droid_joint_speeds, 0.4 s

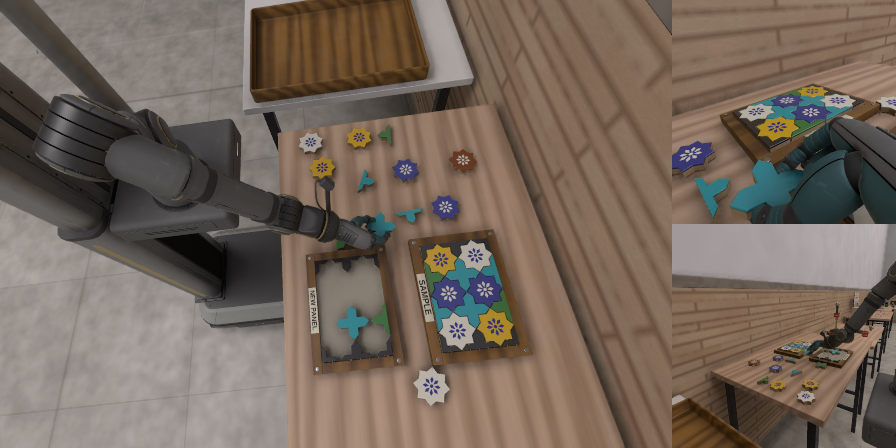R joints 71 36 40 127 -18 -28 46, 509 -170 913, 62 43 -66, 57 -82 0, 19, tips 13 16 104, 13 58 105, 5 38 54. Torso joints 561. Base. Camera 445 -450 1586, -4 41 -91, 99 -9 -8

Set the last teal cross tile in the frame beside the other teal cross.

[1.05, 0.59, 0.60, -0.23, -1.50, 0.61, 0.52, 0.95, 0.000, 0.000, 0.000, 0.000, 0.000, 0.000, 0.000, 0.000, 0.003, 0.000, 0.000, 0.000, 0.000]
